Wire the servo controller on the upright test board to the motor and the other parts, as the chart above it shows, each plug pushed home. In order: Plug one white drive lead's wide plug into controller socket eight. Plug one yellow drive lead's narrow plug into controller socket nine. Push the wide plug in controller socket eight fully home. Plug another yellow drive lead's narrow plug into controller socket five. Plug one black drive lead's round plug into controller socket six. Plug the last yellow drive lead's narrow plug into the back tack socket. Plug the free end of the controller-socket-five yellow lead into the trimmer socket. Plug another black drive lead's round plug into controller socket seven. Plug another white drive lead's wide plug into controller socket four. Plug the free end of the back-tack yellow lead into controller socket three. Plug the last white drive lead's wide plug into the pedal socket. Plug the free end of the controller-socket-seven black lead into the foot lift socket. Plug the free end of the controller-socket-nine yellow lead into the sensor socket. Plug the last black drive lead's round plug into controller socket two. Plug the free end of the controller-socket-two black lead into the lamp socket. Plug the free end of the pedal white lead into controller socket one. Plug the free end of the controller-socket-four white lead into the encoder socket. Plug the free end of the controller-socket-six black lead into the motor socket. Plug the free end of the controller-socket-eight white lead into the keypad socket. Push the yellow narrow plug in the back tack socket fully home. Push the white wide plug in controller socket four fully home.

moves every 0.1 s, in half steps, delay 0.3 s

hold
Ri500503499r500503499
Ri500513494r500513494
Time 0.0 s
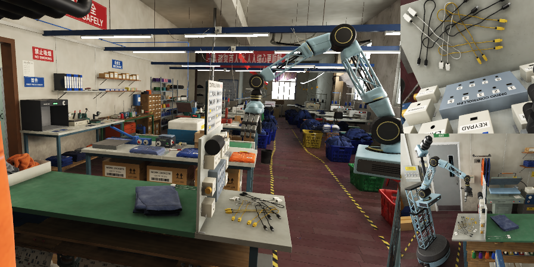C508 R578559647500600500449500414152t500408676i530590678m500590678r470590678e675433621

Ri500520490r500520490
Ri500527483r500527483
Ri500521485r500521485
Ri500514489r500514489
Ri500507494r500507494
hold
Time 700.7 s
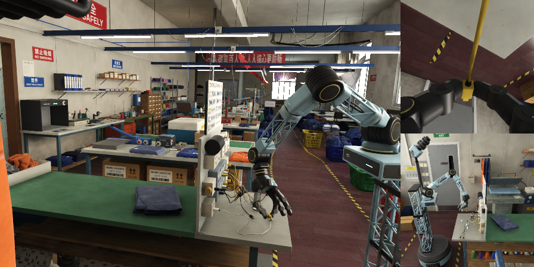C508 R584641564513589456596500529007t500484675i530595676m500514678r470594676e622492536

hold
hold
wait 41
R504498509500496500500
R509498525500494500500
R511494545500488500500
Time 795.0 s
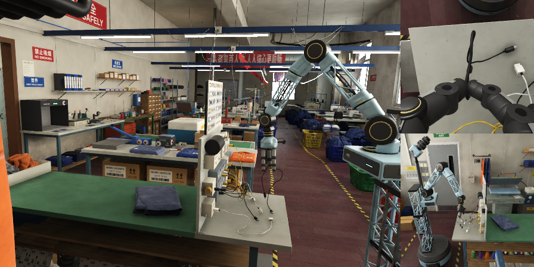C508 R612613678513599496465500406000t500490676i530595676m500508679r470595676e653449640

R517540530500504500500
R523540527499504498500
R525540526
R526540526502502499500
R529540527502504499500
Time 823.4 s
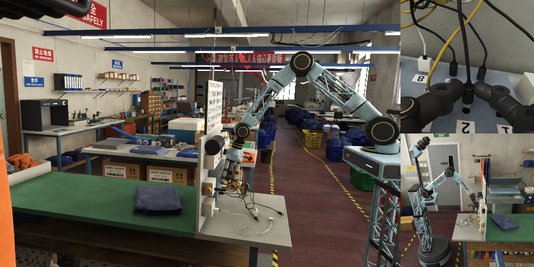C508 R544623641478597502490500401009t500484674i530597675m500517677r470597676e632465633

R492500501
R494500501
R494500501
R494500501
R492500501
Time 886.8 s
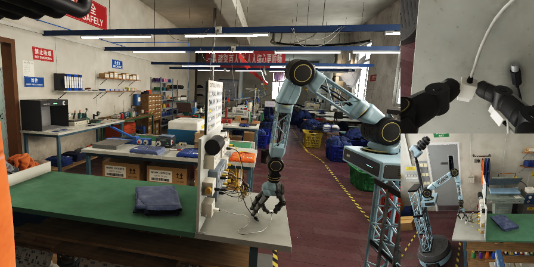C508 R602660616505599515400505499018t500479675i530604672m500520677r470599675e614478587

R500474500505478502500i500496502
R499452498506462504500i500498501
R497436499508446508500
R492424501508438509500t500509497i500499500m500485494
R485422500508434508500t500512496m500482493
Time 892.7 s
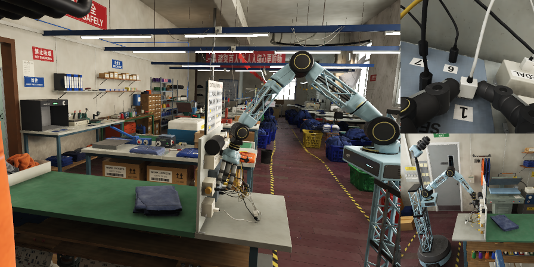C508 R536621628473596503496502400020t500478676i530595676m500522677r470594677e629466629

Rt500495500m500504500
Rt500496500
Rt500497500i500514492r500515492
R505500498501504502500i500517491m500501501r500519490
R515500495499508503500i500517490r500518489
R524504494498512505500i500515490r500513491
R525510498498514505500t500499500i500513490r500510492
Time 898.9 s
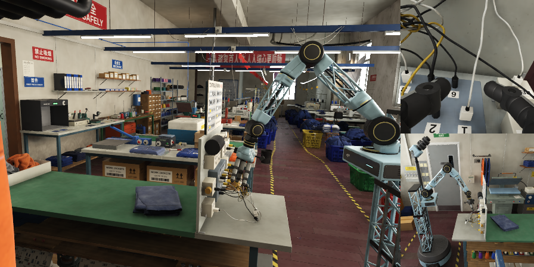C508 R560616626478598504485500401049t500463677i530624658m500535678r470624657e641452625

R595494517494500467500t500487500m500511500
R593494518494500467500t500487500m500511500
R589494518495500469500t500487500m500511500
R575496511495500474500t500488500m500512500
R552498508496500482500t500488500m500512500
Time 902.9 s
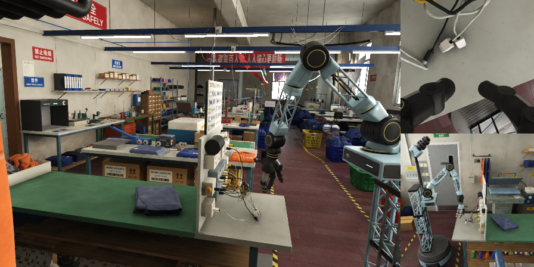C508 R597635631497599514571492570029t500472676i530622660m500525678r470622659e624466572

R467540490509560496500e473616394
R467540490509560496500e477612418
R469542494507558497500e479604446
R472544497505550496500e478592470
R477542501503536497500e478576490
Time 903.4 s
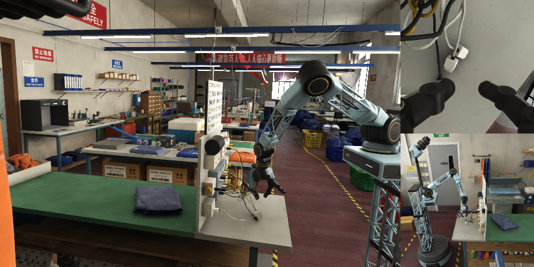C508 R589646629510598520597486520029t500472676i530622660m500525678r470622659e616495544

R485540506502518499500
R493536510
R496532511
R495528509
R496520506
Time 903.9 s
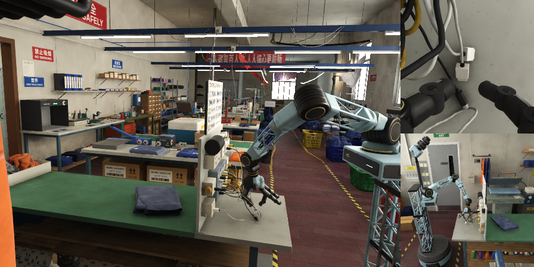C508 R583657629519596519598483486029t500472676i530622660m500525678r470622659e611513540

R499512503
hold
hold
hold
R503506501499502498500
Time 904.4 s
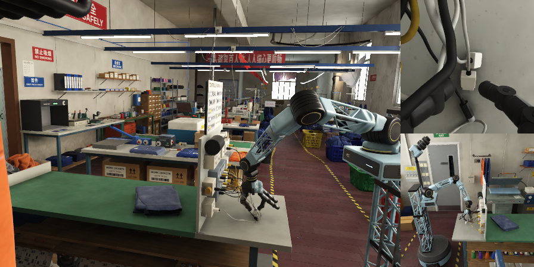C508 R582662630519596519598484487029t500472676i530622660m500525678r470622659e609516542

R503512503501504497500
R504518505501504497500
R503516503501504497500
R503514503
R503514503
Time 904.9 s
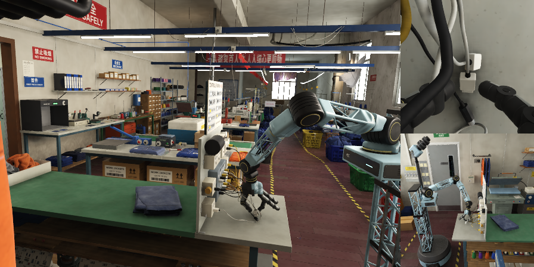C508 R583665631520596519597482485029t500472676i530622660m500525678r470622659e609519543

R503512503
R503510501
Rt500501500
hold
hold
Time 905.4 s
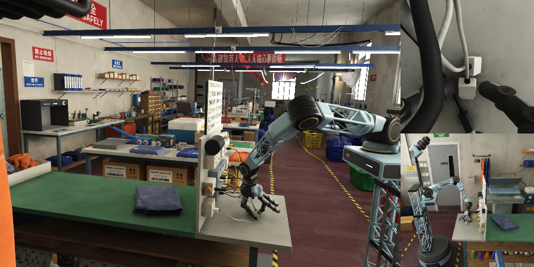C508 R584668631521596519597482484029t500472676i530622660m500525678r470622659e608522544

Rt500503500i500503497m500497500r500502498
Rt500504500m500495500
Rt500504500
Rt500504500m500495500r500503497
Rt500504500m500495500
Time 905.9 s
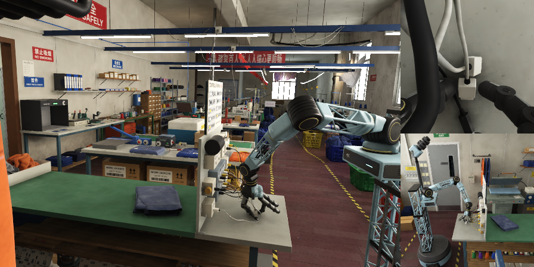C508 R584668631521596519597482484024t500475676i530621660m500522678r470621660e608522544

Rt500503499m500494498
Rt500512496i500501499m500480492r500501499
Rt500521492i500497503m500468485r500497502
Rt500523490i500494505m500466482r500494505
Ri500493506r500493505
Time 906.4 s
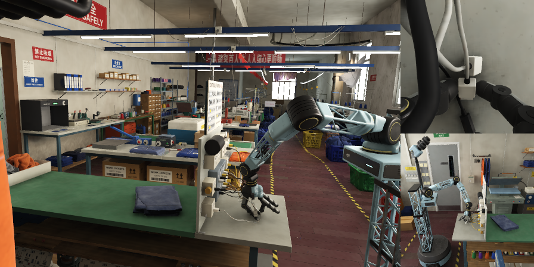C508 R584668631521596519597482484018t500478676i530621661m500519678r470621661e608522544

R501496502i500493505m500466483r500495503
R503492501i500494504r500496503
R508484499i500494504r500493504
R514478496i500494504
R514480496i500494503r500497502
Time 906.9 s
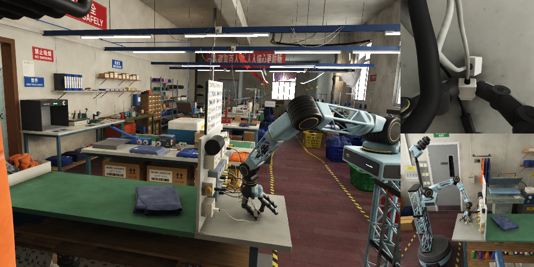C508 R584668631521596519597482484015t500479675i530611668m500518678r470610669e608521544

R508488499499500498500i500497502r500495502
Ri500497501r500496502
Ri500496502
Ri500497501r500496502
Ri500496502
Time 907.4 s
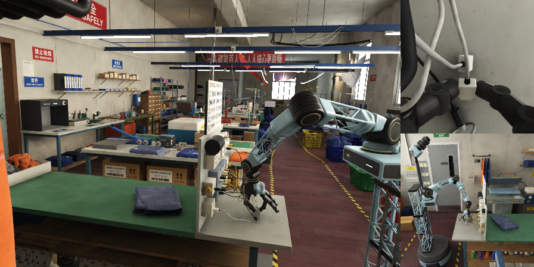C508 R586664631522596519597481484015t500479675i530604672m500518678r470602673e609518543

R504496498500498500500
R512492497501496502500i500496502r500497501e506490493
R522484495500494504500e510474493
R531478495498492505500
R539476500495482504500
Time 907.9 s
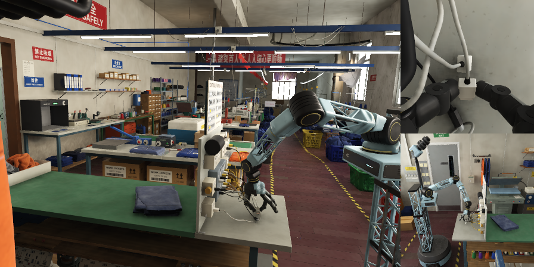C508 R587663631521596519597482485015t500479675i530598675m500518678r470597676e609517542

R545476509493470505500
R545478513491462504500
R544480516488458503500
R541484519486456502500
R540486522485454500500
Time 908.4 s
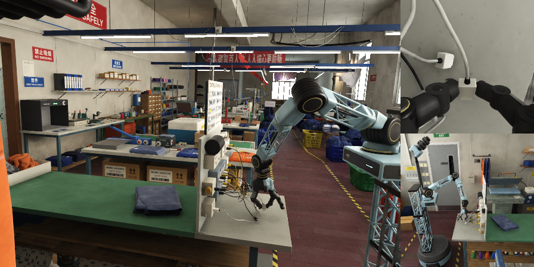C508 R597657631513598518599486507015t500479675i530596676m500518678r470595676e612499550

R539488524486452497500e505442611
R538492527486450497500e507454611
R537498530486446497500e507466611
R538502536485444496500e507478606
R537504539484440494500e508488597
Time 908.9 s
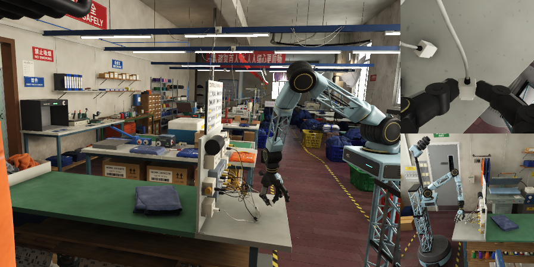C508 R607654636507599510588489546015t500479675i530596676m500518678r470595676e612484574

R539506540484436494500e506498583
R538506538485438491500e502504565
R532506534487444490500e499508546
R524504524492458492500e498510525
R517504514496472495500e498508510
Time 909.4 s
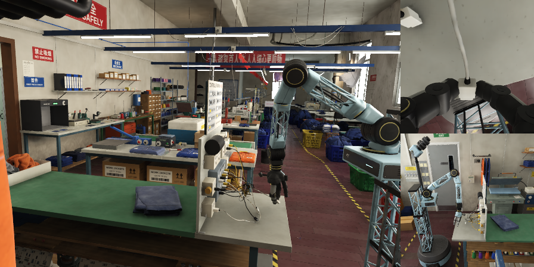C508 R617655646508600501550495587015t500479675i530596676m500518678r470595676e614478601

R510502507e497504503
R503500503e497502499
Re499500498
hold
hold
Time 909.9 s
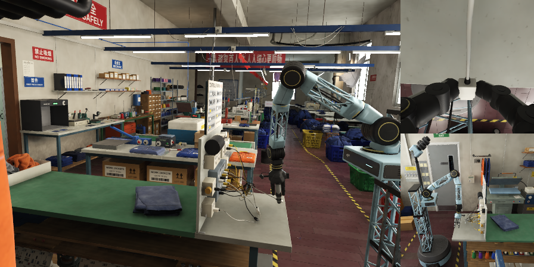C508 R621656651513599498523499597015t500479675i530596676m500518678r470595676e614480608

hold
hold
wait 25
R500508500499498498500
R500516500501496497500
R496526500500492496500
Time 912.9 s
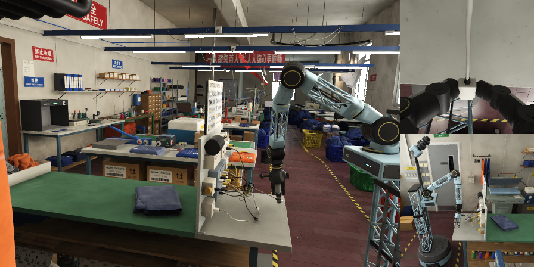C508 R621656651513599498524498597015t500479675i530596676m500518678r470595676e614480608

R494534501500490496500
R487536501500490496500
R481530502501490497500
R473520503501488497500
R465514504500488500500
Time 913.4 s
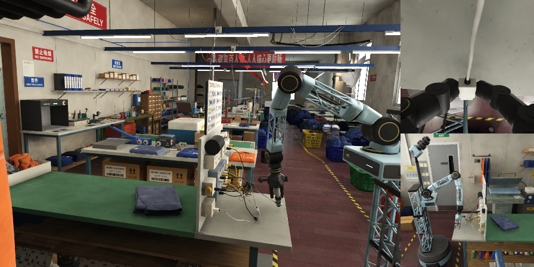C508 R620662651517599499518498598015t500479675i530596676m500518678r470595676e610486607

R459510505500488500500
R458510503500488500500
R464510503500490500500
R471508504501492502500
R478506505
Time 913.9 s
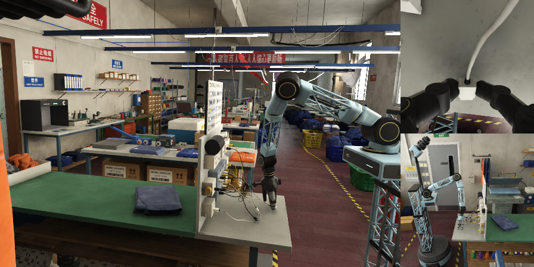C508 R612667652518598501507498600015t500479675i530596676m500518678r470595676e606493602

R484506503
R488506503
R493504503
hold
hold
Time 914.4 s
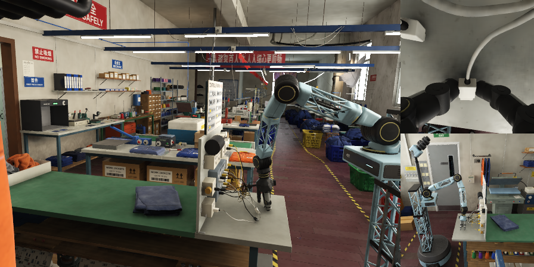C508 R605669653518598502502497600015t500479675i530596676m500518678r470595676e605497600

hold
R500500500t500511496m500482493
Rt500501500m500499500
Rt500499500m500501500
hold
Rt500499499
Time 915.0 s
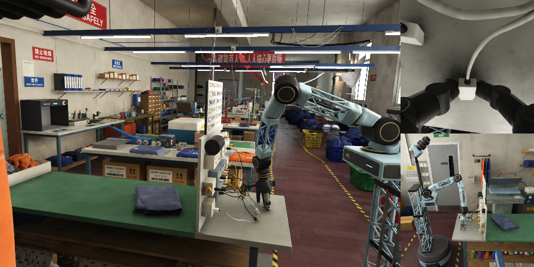C508 R604669653518598502502497600016t500479675i530596676m500519678r470595676e604498600

Rm500500499
Rt500495500i500502499m500504499r500502499
Rt500494500i500515492m500506499r500515492
Rt500494501i500517490m500505500r500517491
Rt500498501i500516490m500502501r500516490
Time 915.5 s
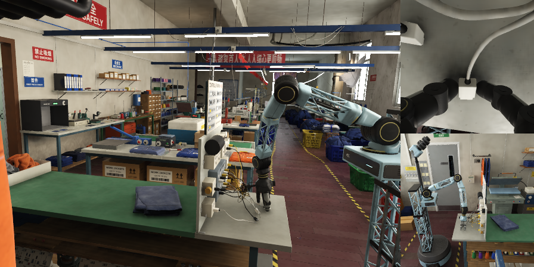C508 R604669653518598502502497600020t500477675i530596676m500521678r470595676e604498600

R500496500i500512491r500515489
R500488500t500501500i500511491r500512490
R500476500i500505495r500509493
R502462499i500508493
R502464499i500505496
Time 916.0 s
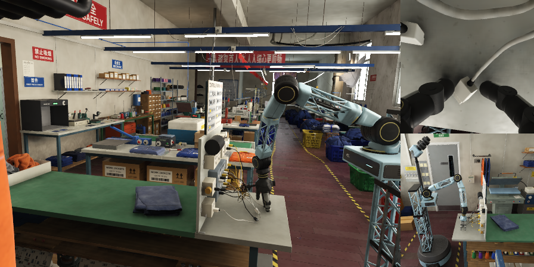C508 R604669653518598502502497600031t500472676i530618663m500526678r470618662e605497600

R500480500i500505496
R500496500i500502498
hold
Ri500502498
R500496500t500499500i500503497m500501500
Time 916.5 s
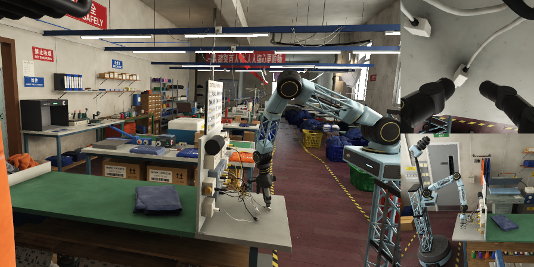C508 R604662653517598502502497600031t500472676i530623658m500526678r470625657e607492598

R500490500
R499480498501500502500i500504496
R498468495502500504500
R492466486504500514500
R486476473509498525500
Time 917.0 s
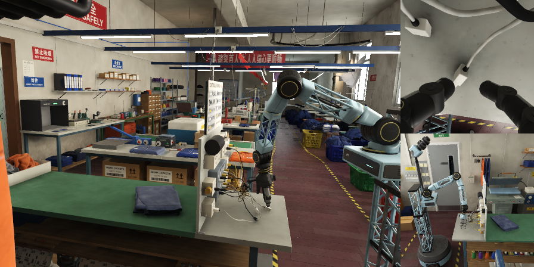C508 R604661653517598502502497600032t500471676i530622660m500526679r470624657e608490597

R488484473509498526500e543434562
R491492480506498519500e534456562
R493498488503500512500
R496498491501500508500
R499500492503500507500
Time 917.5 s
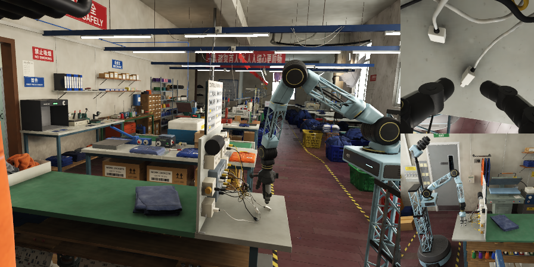C508 R601654648501600508502492600032t500471676i530622659m500527679r470624657e616476606

R503504492502498505500
R500506491501498506500
R494498492502500510500
R493492494502500510500e547494606
R495494493501498508500
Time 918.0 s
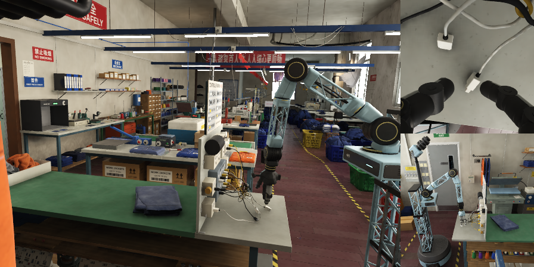C508 R601655645494599511501489599032t500471676i530622659m500527679r470624657e622472624

R495500489501498508500
R493500490502500510500
R493498488504498514500
R489498479505496522500
R483498470508496529500
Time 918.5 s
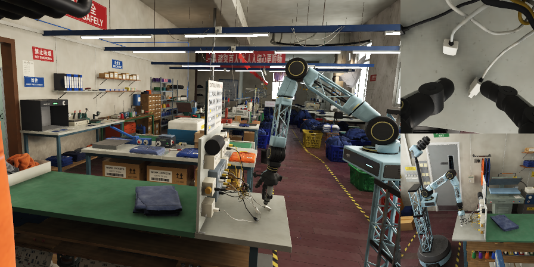C508 R599654643486598514502486599032t500471676i530622659m500527679r470624657e631473645

R483498472508496529500
R487500475506496524500
R493502484503496516500
R498500495
hold
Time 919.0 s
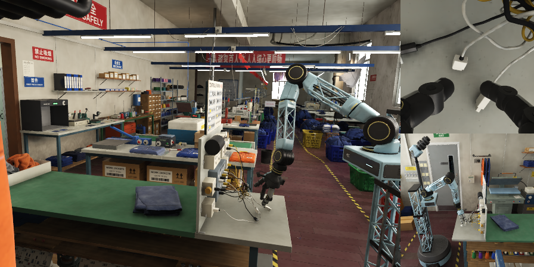C508 R595653638468593519502481598032t500471676i530622659m500527679r470624657e636480661

R499500498500500500500
hold
hold
R501504502
R500510500501500502500
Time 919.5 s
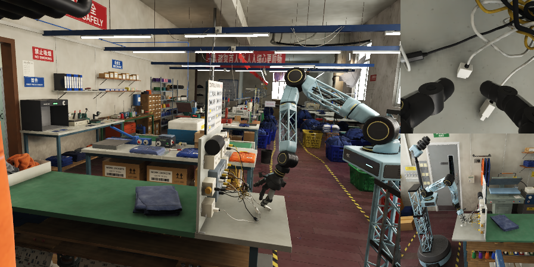C508 R594653636462590520502480598032t500471676i530622659m500527679r470624657e637484665

R496518502502502505500
R495524502501502508500
R495530502501502508500
R493532503501502508500
R493526503
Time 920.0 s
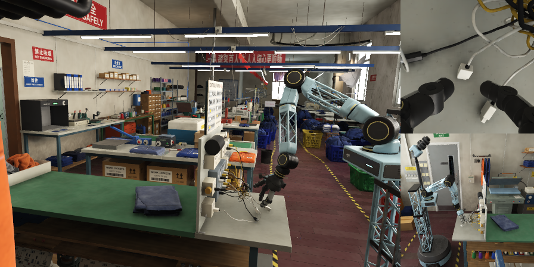C508 R593656636460589521503479598032t500471676i530622659m500527679r470624657e636490667

R496518502502500505500
R500510500
hold
hold
R499502498
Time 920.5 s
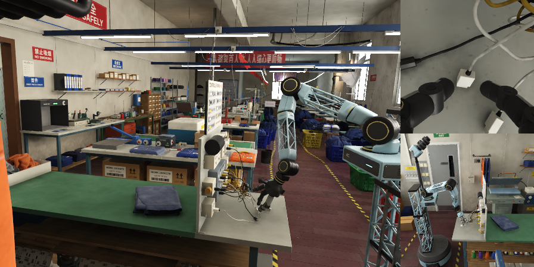C508 R591662637455587522505478597032t500471676i530622659m500527679r470624657e634498671

R496506500
R493512503500502500500
R491516504
R489516505
R491514504501500502500
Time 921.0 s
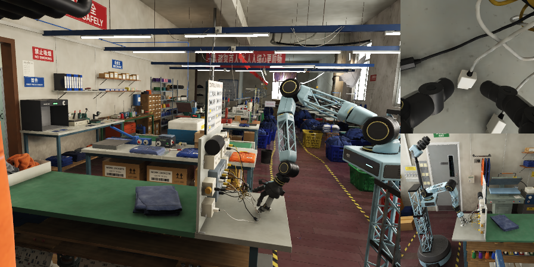C508 R591664637455586523506477597032t500471676i530622659m500527679r470624657e633500671

R493512505
R495510504
R495510502
hold
hold
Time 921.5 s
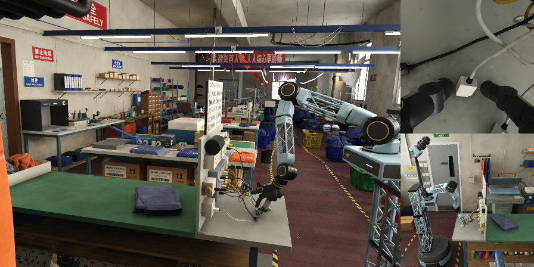C508 R588668638454586523506477597032t500471676i530622659m500527679r470624657e632504672

Rt500501500i500503497m500497499
Rt500504500m500494499
Rm500494500
Rt500504500i500503497m500495500
Rt500504500m500495500
Rt500504500m500495500
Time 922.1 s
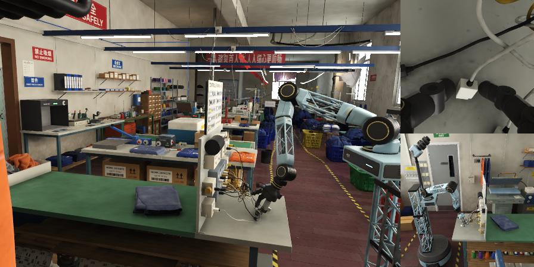C508 R588668638454586523506477597026t500474675i530621660m500523678r470624657e632505672

Rt500503499m500494498
Rt500511496i500501499m500482492r500497503
Rt500519492i500497502m500470485r500493506
Rt500521491i500494505m500468484r500491508
Rt500522491i500494505r500492506
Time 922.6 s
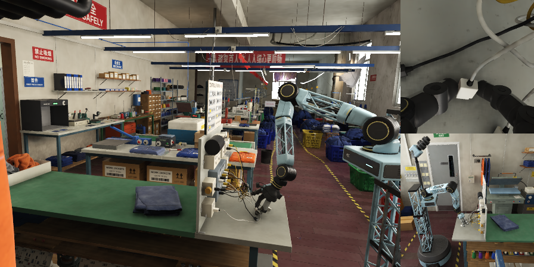C508 R588668638454586523506477597019t500477676i530620661m500519678r470624657e632505672

Rt500521491i500495503m500468484r500491506
Ri500496503r500494504
R502494499i500496503
R504486498i500495503r500502499
R508478499i500498501
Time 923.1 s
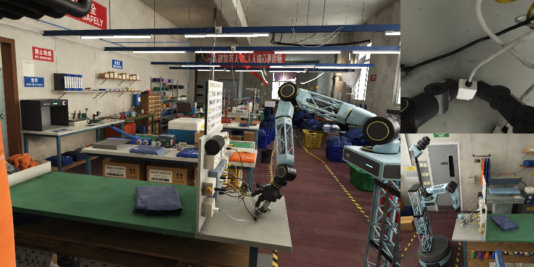C508 R588668638454586523506477597016t500478675i530610669m500517677r470606671e632505672

R510474498
R506480499i500498501
hold
Ri500496502
Ri500496502
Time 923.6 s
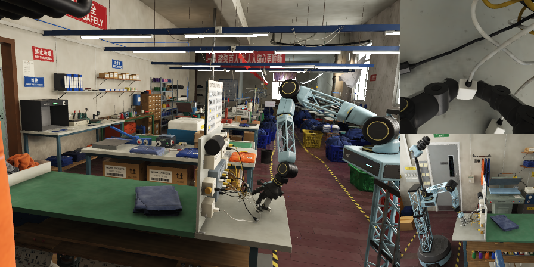C508 R590664638454586523506477597016t500478675i530607671m500517677r470607671e633501671

hold
Ri500496502
hold
R503494497499500498500
R507486495498500495500i500497501
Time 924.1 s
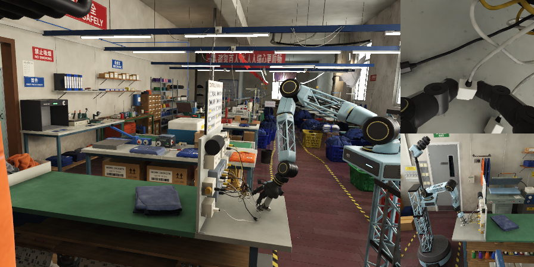C508 R590663638454586523506477597016t500478675i530602673m500517677r470607671e633500671

R512474493495500489500
R515464489493500484500
R520456485494498481500i500498501
R521452484493498479500
R524450485494498476500
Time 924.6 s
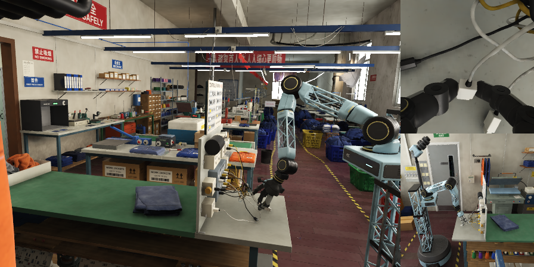C508 R592659636461590520505480598016t500478675i530597676m500517677r470607671e634491667

R522450486494496476500
R519450483493494479500e503418403
R514452483493490479500e503424396
R510462487495490483500e499442404
R502474490497492488500e498462425
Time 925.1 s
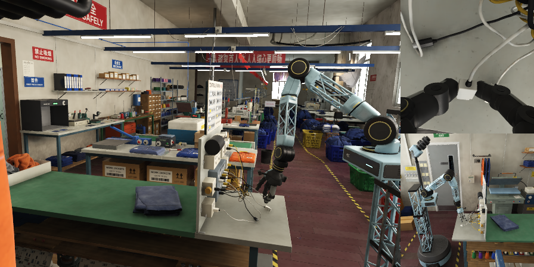C508 R598646632477596514498485599016t500478675i530595676m500517677r470607671e636468647

R499482494499492492500
R502484495499492494500e494480446
R503484492499492494500e498482455
R503486492498492495500e499484459
R497484493498492495500e506488478
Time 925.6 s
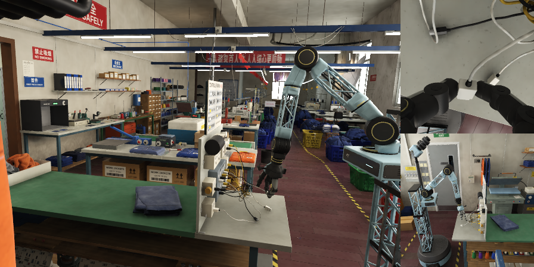C508 R600639630486599510489489599016t500478675i530595676m500517677r470607671e637459632

R497482493499490494500e521490528
R500478491499488492500e535494565
R502476495496488491500e537496569
R502474490496486491500e535498561
R501466482497482488500
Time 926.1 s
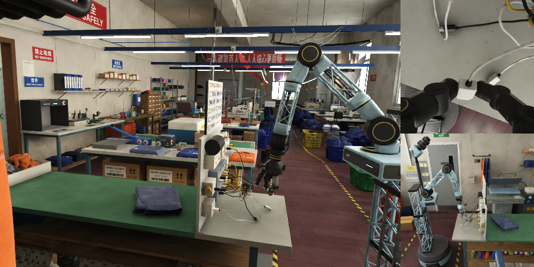C508 R600634627491599507480491597016t500478675i530595676m500517677r470607671e640455630

R500458480496478486500
R501454482497476484500
R499456483497476484500
R499466483496480486500
R500478489498486490500
